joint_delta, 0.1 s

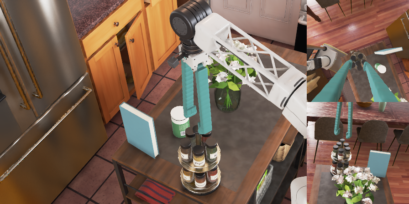R joints -36 6 70 0 104 105, 557 357 363, 0 0 -100, 94 35 0, 66. Torso joints 175. Camera -420 527 1450, 71 -2 -70, -14 -98 -11

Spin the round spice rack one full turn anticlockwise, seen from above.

R500497524499479500487
